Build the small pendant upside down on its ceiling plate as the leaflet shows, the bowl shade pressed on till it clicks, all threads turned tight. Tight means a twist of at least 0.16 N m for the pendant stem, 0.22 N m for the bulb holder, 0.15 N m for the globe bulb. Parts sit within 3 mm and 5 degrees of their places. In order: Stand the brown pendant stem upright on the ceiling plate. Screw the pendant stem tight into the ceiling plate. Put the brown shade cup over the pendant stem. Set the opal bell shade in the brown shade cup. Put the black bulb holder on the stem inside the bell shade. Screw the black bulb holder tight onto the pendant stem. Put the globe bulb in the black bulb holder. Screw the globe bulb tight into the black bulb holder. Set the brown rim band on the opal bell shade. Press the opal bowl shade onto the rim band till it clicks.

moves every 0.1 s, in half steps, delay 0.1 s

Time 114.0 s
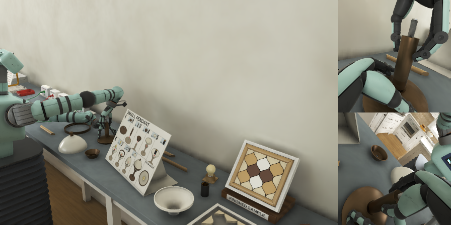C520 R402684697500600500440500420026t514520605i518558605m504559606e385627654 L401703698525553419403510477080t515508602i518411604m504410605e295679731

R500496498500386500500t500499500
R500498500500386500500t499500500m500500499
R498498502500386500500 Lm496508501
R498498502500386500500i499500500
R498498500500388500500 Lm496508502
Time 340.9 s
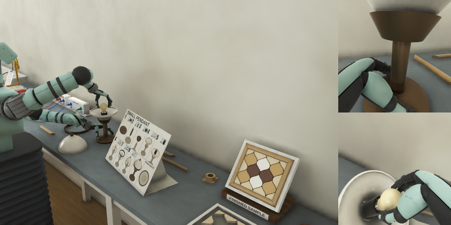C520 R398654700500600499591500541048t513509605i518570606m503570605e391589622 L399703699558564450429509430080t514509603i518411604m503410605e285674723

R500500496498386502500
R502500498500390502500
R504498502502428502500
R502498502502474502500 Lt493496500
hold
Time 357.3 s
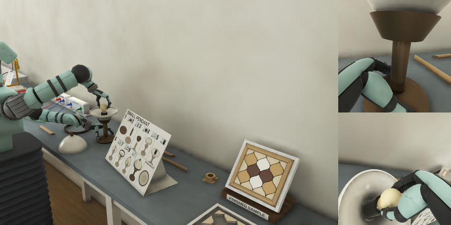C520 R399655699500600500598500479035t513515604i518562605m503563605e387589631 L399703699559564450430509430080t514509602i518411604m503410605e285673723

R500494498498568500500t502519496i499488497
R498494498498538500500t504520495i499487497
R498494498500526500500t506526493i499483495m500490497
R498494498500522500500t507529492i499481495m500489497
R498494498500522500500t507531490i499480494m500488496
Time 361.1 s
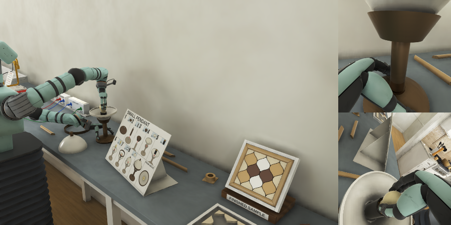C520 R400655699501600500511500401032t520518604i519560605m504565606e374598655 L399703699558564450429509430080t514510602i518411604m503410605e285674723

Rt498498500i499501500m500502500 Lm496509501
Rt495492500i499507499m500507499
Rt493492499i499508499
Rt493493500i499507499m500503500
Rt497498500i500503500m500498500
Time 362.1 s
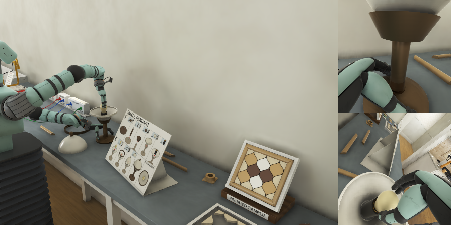C520 R399651699501600500533500406048t513508604i518570605m504570605e375592651 L399703699558564450429509430080t514509602i518411604m503410605e285674723

R500472500500448500500
R500472500498448500500
R500472500498448500500
R500472498500448502500
R500472498500448502500
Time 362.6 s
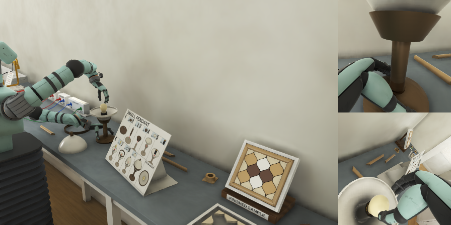C520 R399644699501600499575499434048t513509604i518570605m504569605e378584643 L399703699558564450429509430080t514509602i518411604m503410605e285674723

R500472500500450500500
R500472500500450500500
R500476500500460500500
R500488498500482500500
hold
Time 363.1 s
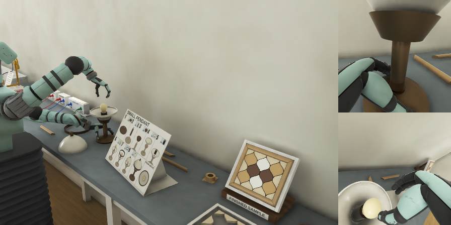C520 R399637699501600500597499476048t513509604i518570605m504569605e381578632 L399703699558564450429509430080t514509602i518411604m503410605e285674723

Lm497510501
hold
R502498500
Lm498510502
hold
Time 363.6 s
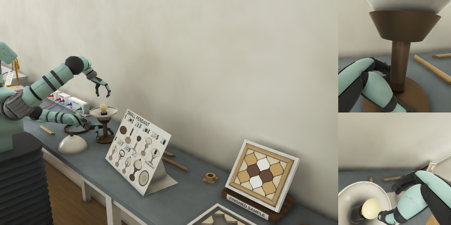C520 R399637699501600500597499477048t513509604i518570605m504569605e381578632 L399703699558564450429509430080t514509602i518411604m503410605e285674723

hold
hold
hold
Lm497511501
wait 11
Lt493495500
hold
hold
hold
hold
hold
Lt492495500
hold
hold
hold
Lm496511501
hold
hold
hold
hold
hold
Lm497511501
Lt492495501
hold
hold
hold
hold
hold
Lt492495500
hold
hold
Lm497510502
hold
hold
Lt493496500
hold
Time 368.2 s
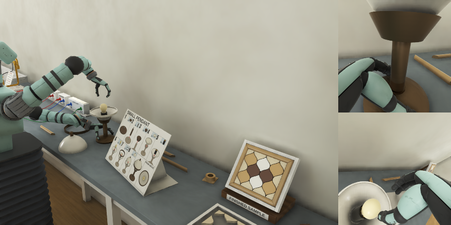C520 R399637699501600500597499477048t513509604i518570605m504569605e381578632 L399703699558564450429509430080t514509602i518411604m503410605e285674723

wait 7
Lm497510501
hold
hold
hold
L493488507
L482468518502500504500e487484533
L460458540511500511500t496497500e476470557
L436456559520500520500t502502501m501496500e465458572
L428456564529500529500t505504501m503492499e473444571
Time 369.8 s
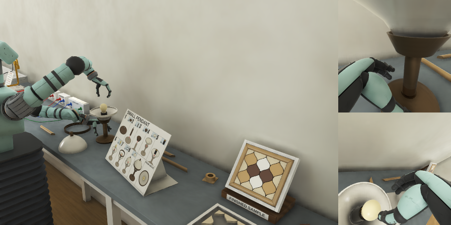C520 R400637699500600500597500477048t513509604i518570605m504569605e381578631 L393697706554570454429509430078t508506603i518411604m500420606e282671730

L432454561536500537500m503492499e486432562
L434448559536502537500t503502500m502495499e490428555
L433444557534504535500
L429440555527508527500
L423434554518510520500
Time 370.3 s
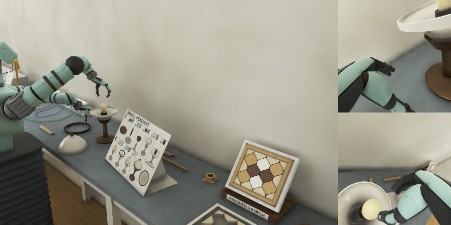C520 R400637699500600500597499477048t513509604i518570605m504569605e381578631 L373684723529593479425508434080t512510603i518411604m504411605e276654747

L421432554514512515500
L421432552509514511500
L421432550507514509500
R498498498 L423430550509514509500
L423430550509512509500
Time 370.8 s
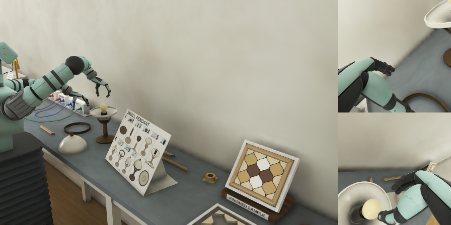C520 R399637699501600499597499477048t513509604i518570605m504569605e381578631 L351667739517598487417507444080t512510603i518411604m504411605e258638758

L422432548507512507500
L422432548507514507500
L423430550507514509500
L423430550507512509500
L423430550509512509500
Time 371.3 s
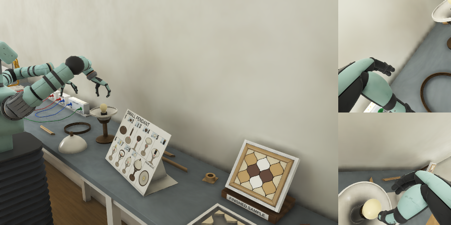C520 R399637700501600499597499477048t513509604i518570605m504569605e381578631 L330649753508599493411504455080t512510603i518411604m504411605e236622761

L424432548509512509500
L428436543507512507500
L439446536505510506500
L455458529505508506500
L475476515
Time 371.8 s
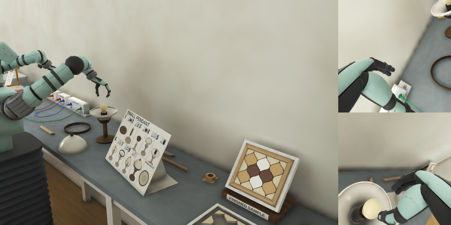C520 R399637700501600499597499477048t513509604i518570605m504569605e381578631 L311633766502600499406501465080t512510603i518411604m504411605e218610756

hold
hold
hold
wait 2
L500496496
L501496494
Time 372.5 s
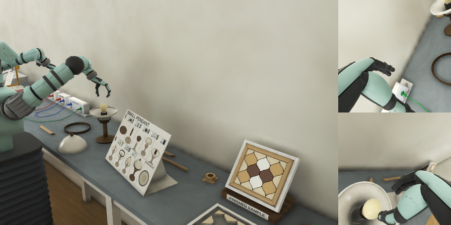C520 R399637700501600499597499477048t513509604i518570605m504569605e381578632 L309631767501600500406501466080t512510603i518411604m504411605e216609755

hold
hold
hold
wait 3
B500505500
B500519500
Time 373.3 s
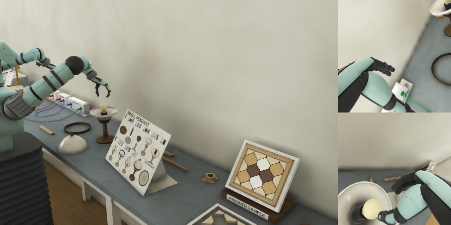C520 R399637700501600499597499477048t513509604i518570605m504569605e381578632 L309631767501600500406501466080t512510603i518411604m504411605e217609755

B499533500
B499541500
B499539500
B500528500
hold
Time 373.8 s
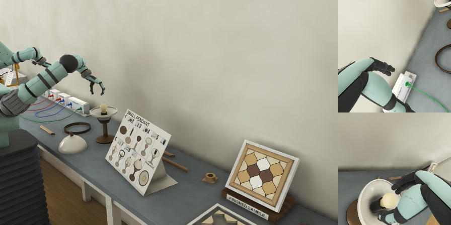C520 R386637712501600499597499477048t513509604i518570605m504569605e369578644 L296631780501600499406501466080t512510603i518411604m504411605e204609767

hold
hold
hold
hold
hold
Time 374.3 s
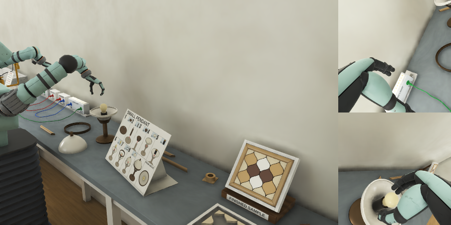C520 R388637711500600500597500476048t513509604i518570605m504569605e368578645 L298630779500600501406500466080t512510603i518411604m504411605e204609769

hold
hold
hold
hold
hold
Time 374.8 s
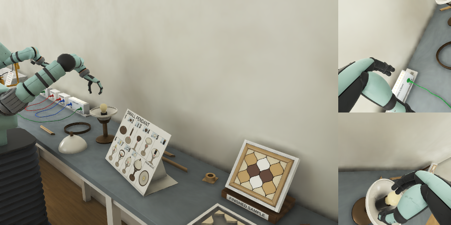C520 R385637714501600499597499477048t513509604i518570605m504569605e368578645 L295631781501600500406501466080t512510603i518411604m504411605e203609769

hold
R494496501
R494504505500498502500t500504500i500496500m499496500
R489526513501494506500t500510500i500490500m499491500
R480550524501492512500t500512500i500488500m500488500
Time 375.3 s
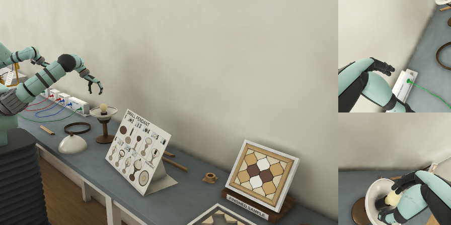C520 R385637714500600499597500477047t513509604i518569605m504569605e368578646 L295631781501600500406501466080t512510603i518411604m504411605e203609769

R471568535502488518500t500511500i500490500m500490500
R466580542502486522500t500506499i500497500m500498500
R462586546504484522500t500499500i500501500m500499500
R462586546504484522500t500502500i500498500m500498500
R462586546504484524500t501513497i500491498m500494498
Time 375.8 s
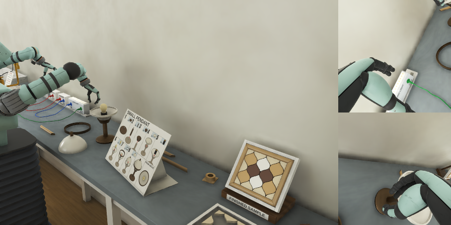C520 R377657725484599499598516489024t513521604i518558605m503558605e370592655 L296631781501600500406501466080t512510603i518411604m504411605e203609769

R462588546504484524500t500499500i500501500m500499500
R464586544504484522500t500502500i500499500m500499500
R468578541504486520500t501512496i500493498m500496499
R473564535504488516500t500498501i500501501m500501501
R480546522503492512500i500502501m500501501
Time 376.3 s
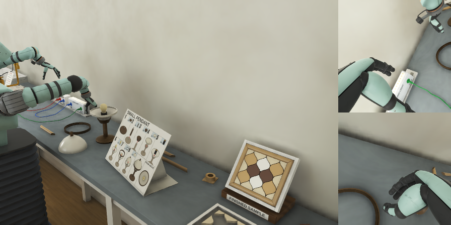C520 R366681738463593497593537504015t513527603i518554604m503554605e367612666 L296631781501600500406501466080t512510603i518411604m504411605e203609769

R489520509503496506500
R498502500t499496501m500501500
L500496496
hold
hold
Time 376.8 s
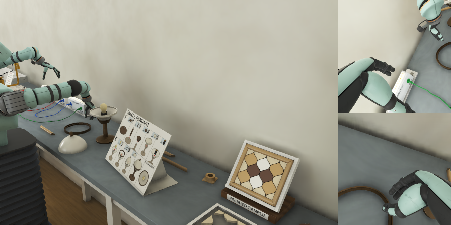C520 R363688742459591497591542508020t513523605i518556605m503555605e365618668 L296631781501600500406501466080t512510603i518411604m504411605e203609769

hold
R500494496
hold
hold
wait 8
R504512496
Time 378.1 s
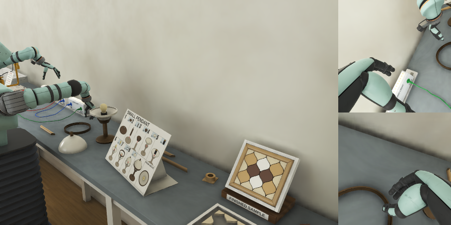C520 R363688742459591497591542508020t512523605i518556605m503556605e365617668 L296631781501600500406501466080t512510603i518411604m504411605e203609769

R508530495
R510540497
R510544497500500500500
R506544497
R502542498
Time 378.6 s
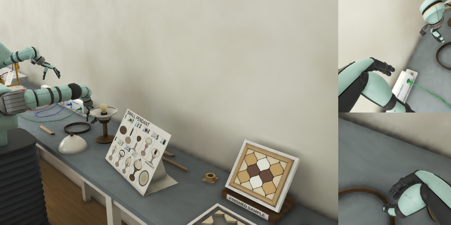C520 R365696742458591497590542507020t512523605i518556605m503556605e365623669 L296631781501600500406501466080t512510603i518411604m504411605e203609769

R502534496500500498500
R500524496
R500512496
hold
hold
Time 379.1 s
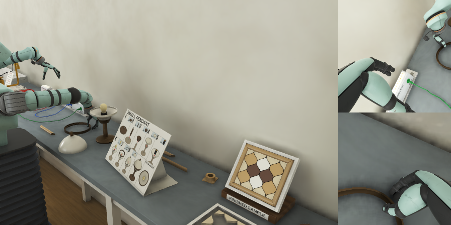C520 R366705742459591496591541507020t512523605i518555605m503556605e363629670 L296631781501600500406501466080t512510603i518411604m504411605e203609769

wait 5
Ri500502501
hold
hold
Rt500505500i500497500m500496500
Rt500506500i500494500m500495500
Rt500506500m500495500
Rt500506500i500494500m500495500
Rt500505500i500494500m500495500
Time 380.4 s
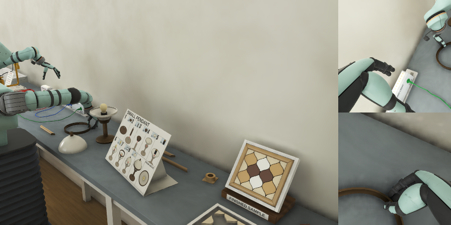C520 R366705742459591496591541507010t513528605i518550606m503551605e363629670 L296631781501600500406501466080t512510603i518411604m504411605e203609769

Rt500505500i500494500m500495500
Rt500506500i500494500m500495500
Rt500506499i500498499m500495500
Rt501512495i499490496m500497498
Rt503527486i498482491m501493495
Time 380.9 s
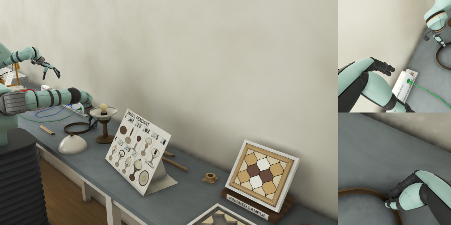C520 R366705742459591496591541507001t512532606i518545606m503545606e363629670 L296631781501600500406501466080t512510603i518411604m504411605e203609769

Rt506539475i497475485m501489492
Rt506539474i497475484
R500488498t506539474m500489494
R500468498i497475485
R500444496t506538475e509476493
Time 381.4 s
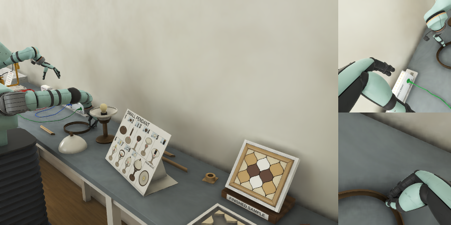C520 R366705742459591496591541507000t513533604i518542605m505544604e363629670 L296631781501600500406501466080t512510603i518411604m504411605e203609769

R500418496m497488493
R502400496
R503390494
R507388489
R515386484t509538475m497487493
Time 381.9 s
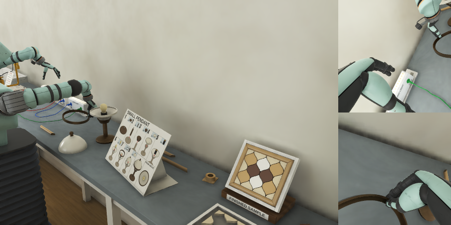C520 R366682741459591497591541508000t511534604i518542605m507545604e366615667 L296631781501600500406501466080t512510603i518411604m504411605e203609769

R524388479
R532390475
R537392470
R539396468
R545404463
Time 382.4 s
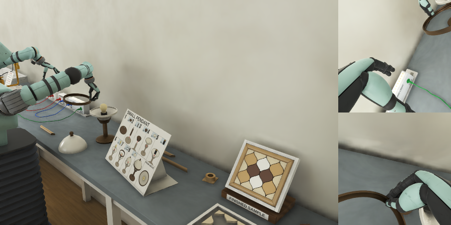C520 R373652736459591497591541508000t512534604i518542605m504544604e368597660 L296631781501600500406501466080t512510603i518411604m504411605e203609769

R559422452
R574446440
R584474433
R589494431
R591500430
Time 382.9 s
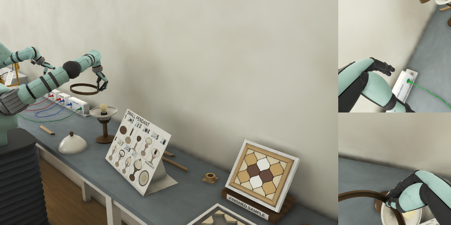C520 R391635723459591497591541508000t512534604i518542605m504544604e372588648 L296631781501600500406501466080t512510603i518411604m504411605e203609769

R589500431
R587500431
R578510436
R557540452
R533566471
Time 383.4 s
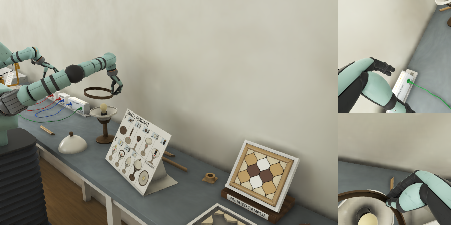C520 R416637704459591497591541508000t512534604i518542605m504544604e378591637 L296631781501600500406501466080t512510603i518411604m504411605e203609769

R513566487t509538474m500488493
R502548496
R496522498
hold
hold
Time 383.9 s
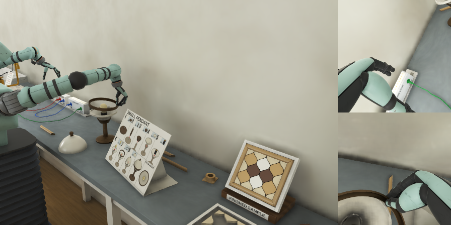C520 R421651701459591496591541507000t513534604i518542605m505544604e381598634 L296631781501600500406501466080t512510603i518411604m504411605e203609769

R498496498500500502500
hold
hold
hold
hold
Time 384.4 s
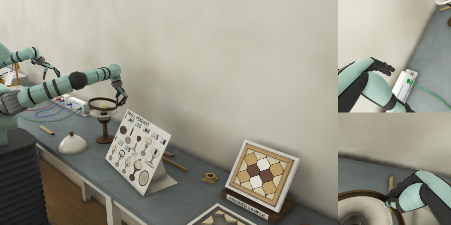C520 R421651701459591496591542507000t513534604i518543605m505544604e381598634 L296631781501600500406501466080t512510603i518411604m504411605e203609769

hold
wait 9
Rt509538474
hold
hold
hold
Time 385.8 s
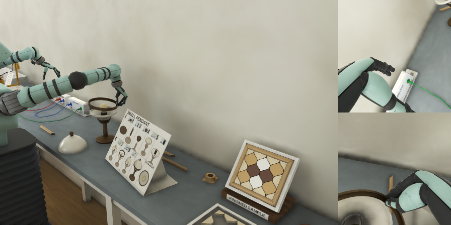C520 R421651701459591496591542507000t513534604i518543605m505544604e381598634 L296631781501600500406501466080t512510603i518411604m504411605e203609769

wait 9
R498498498
R498506504496500498500
R501516508492500497500
R501520506494500499500
R500520502496498502500
R500514498
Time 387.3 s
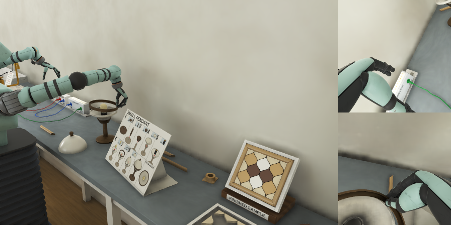C520 R421655702460591493591541506000t513534604i518543606m505544604e381600638 L296631781501600500406501466080t512510603i518411604m504411605e203609769

R498508496500500500500
R497506494
R497504494
R496500496502500498500
R494498497502500496500
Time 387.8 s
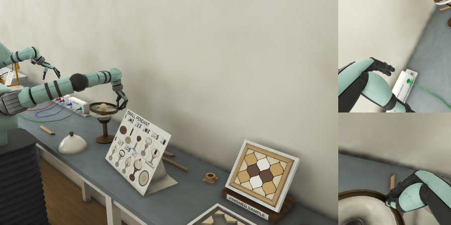C520 R421658702459591492591541506000t513534604i518543605m505544604e381601638 L296631781501600500406501466080t512510603i518411604m504411605e203609769

R494498497501500494500e503502492
R494496497501500490500t510539474i497475485e505504489
R496496496501500488500
R496496496503500488500
R496496496503502490500
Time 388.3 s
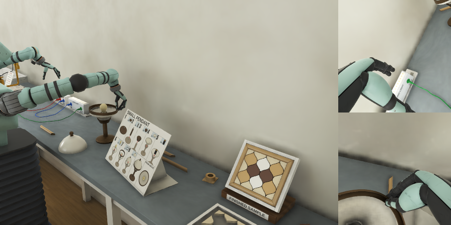C520 R420659702467594493594533507000t513534604i518543606m505544604e382601635 L296631781501600500406501466080t512510603i518411604m504411605e203609769

R496496496501500494500
hold
hold
hold
hold
hold
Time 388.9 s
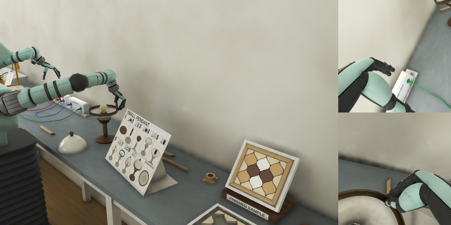C520 R420659702473596494596528507000t513534604i518543606m505544604e382600633 L296631781501600500406501466080t512510603i518411604m504411605e203609769

hold
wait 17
R500480498500502500500
R500464498
R498462498500500500500
R496468496
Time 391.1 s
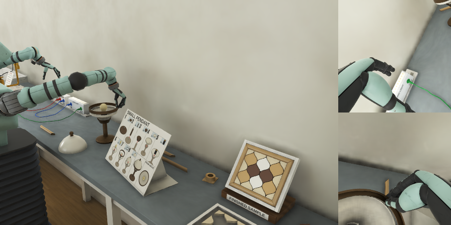C520 R420654702473596494596528506000t513534604i518543606m505544604e382598633 L296631781501600500406501466080t512510603i518411604m504411605e203609769

R498480496
hold
R500496498
hold
hold
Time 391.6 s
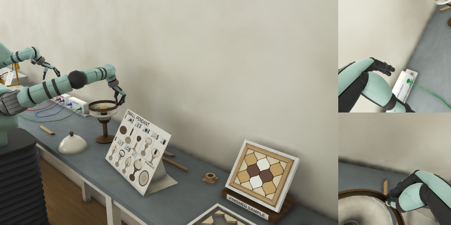C520 R420651702473596494596527506000t513534604i518543606m505544604e381596633 L296631781501600500406501466080t512510603i518411604m504411605e203609769

hold
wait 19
R504506496501500514500
R507516493500500524500
R508520495500500518500
R502520496499500510500
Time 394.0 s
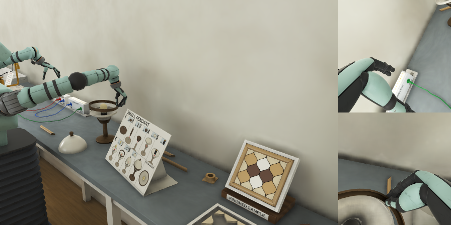C520 R421654702463593494592538506000t513534604i518543606m505544604e382599635 L296631781501600500406501466080t512510603i518411604m504411605e203609769

R500514496
R498508496
R496504498
R496502498
R496502496502500498500
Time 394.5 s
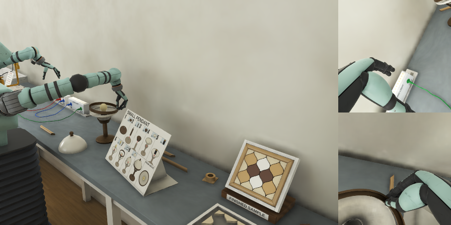C520 R421658702460592494591540506000t513534604i518543606m505544604e382602636 L296631781501600500406501466080t512510603i518411604m504411605e203609769

R496500496502500496500
R494496497501500492500t510539473i496476486m499489494
R494494497501500490500
R496496496501500488500m499488493
R496498496501500488500i496477487m498485491
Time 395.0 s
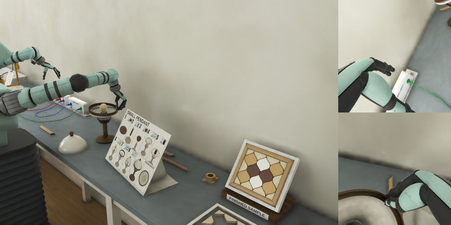C520 R420658702467594495594533507000t514534604i519543606m507544605e382601633 L296631781501600500406501466080t512510603i518411604m504411605e203609769

R496498496501500490500m498486492
R498496498501500494500m500492496
R498496498502500498500t509539473i496476486m501493497
hold
hold
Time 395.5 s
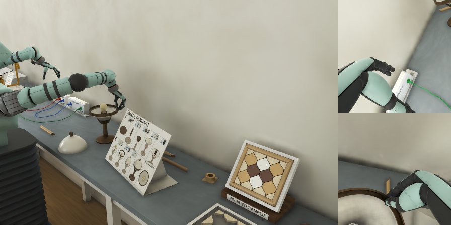C520 R420658701474597496596526507000t514534604i518543606m502544605e383600631 L296631781501600500406501466080t512510603i518411604m504411605e203609769

hold
hold
hold
hold
hold
hold
hold
hold
hold
Rt508538474m501492496
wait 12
R498480498t507538474m501491496
R498464498
R498462496
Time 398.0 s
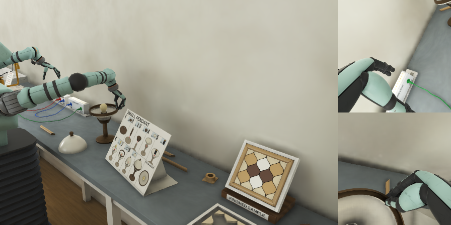C520 R420656702474596496596526507000t513534604i518543606m502545605e382599631 L296631781501600500406501466080t512510603i518411604m504411605e203609769

R498466496
R500478498
hold
hold
hold
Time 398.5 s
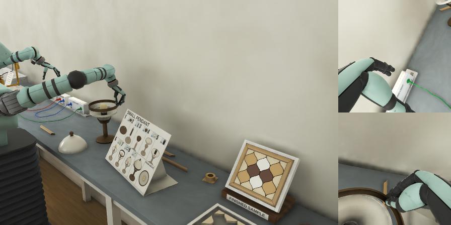C520 R420651702474596496596526507000t513534604i518543606m502544605e382596631 L296631781501600500406501466080t512510603i518411604m504411605e203609769

hold
hold
R498496496
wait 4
Rt506538475i496475485
hold
hold
hold
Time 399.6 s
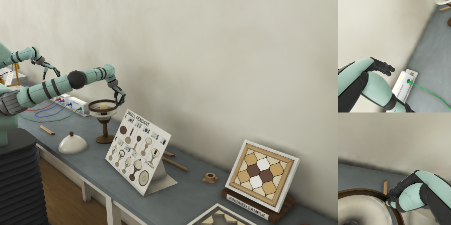C520 R420651702474596496596526507000t513534604i518543606m502544605e382596631 L296631781501600500406501466080t512510603i518411604m504411605e203609769

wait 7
Rm503490495
hold
hold
Ri496475485m499488493
hold
